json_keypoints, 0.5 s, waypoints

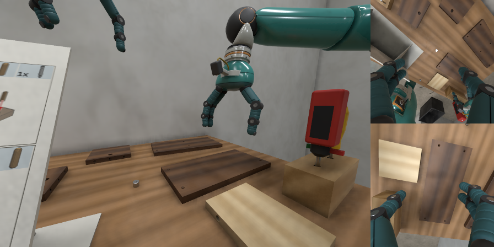R 368 -313 150, 2 14 -99, 99 13 4, 101, tips 0 -60 145, 12 58 147, -12 58 147. L 491 -51 336, 0 -5 -100, 45 -89 5, 101, tips 0 60 146, 12 -58 147, -12 -58 147. Base. Camera 173 -53 196, 82 -56 -14, -56 -83 0
{"right": {"points": [365.9, -330.2, 268.7, 308.2, -321.3, 147.8, 427.6, -305.2, 152.1], "thumb": [0.0, -59.5, 145.4], "index": [11.5, 58.2, 147.0], "middle": [-11.5, 58.2, 146.9]}, "left": {"points": [491.5, -44.2, 456.1, 518.2, -104.6, 339.0, 464.0, 3.3, 333.4], "thumb": [0.0, 59.6, 145.6], "index": [11.5, -58.4, 146.7], "middle": [-11.5, -58.4, 146.7]}, "base": [0.0, 0.0, 0.000]}

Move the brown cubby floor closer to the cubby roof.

{"right": {"points": [365.7, -329.9, 268.9, 308.0, -321.1, 148.0, 427.3, -304.9, 152.3], "thumb": [0.0, -59.2, 145.8], "index": [11.5, 58.6, 146.9], "middle": [-11.5, 58.6, 146.9]}, "left": {"points": [491.2, -43.9, 456.2, 518.0, -104.5, 339.2, 463.6, 3.8, 333.5], "thumb": [0.0, 59.4, 144.9], "index": [11.5, -58.0, 146.2], "middle": [-11.5, -58.0, 146.2]}, "base": [37.9, -76.7, -0.067]}
